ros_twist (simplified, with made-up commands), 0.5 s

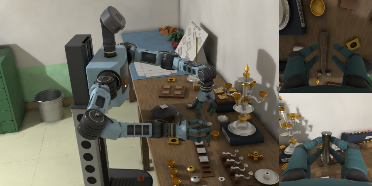R 523 -344 172, 100 1 0, 1 -100 -1, 15, tips 18 -13 130, 19 18 130, -19 16 131, -19 -14 131. L 526 -51 90, -2 6 -100, -96 -26 1, 36, tips 19 27 131, 19 -25 131, -19 -25 131, -19 25 131. Base. Camera 445 -1567 967, -14 88 -45, 99 13 -6

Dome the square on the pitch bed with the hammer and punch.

right_twist: {linear: {x: 0.000, y: 0.000, z: 0.000}, angular: {x: 0.00, y: 0.00, z: 0.00}}
right_gripper: {position: 0.000}
right_thumb: {thumb_x: 0.000, thumb_y: 0.000, thumb_z: 0.000}
right_index: {index_x: 0.000, index_y: 0.000, index_z: 0.000}
right_middle: {middle_x: 0.000, middle_y: 0.000, middle_z: 0.000}
right_ring: {ring_x: 0.000, ring_y: 0.000, ring_z: 0.000}
left_twist: {linear: {x: 0.003, y: -0.001, z: -0.015}, angular: {x: 0.00, y: 0.00, z: 0.00}}
left_gripper: {position: 0.041}
left_thumb: {thumb_x: 0.000, thumb_y: 0.000, thumb_z: 0.000}
left_index: {index_x: 0.000, index_y: 0.000, index_z: 0.000}
left_middle: {middle_x: 0.000, middle_y: 0.000, middle_z: 0.000}
left_ring: {ring_x: 0.000, ring_y: 0.000, ring_z: 0.000}
cmd_vel: {linear: {x: 0.000, y: 0.000}, angular: {z: 0.000}}
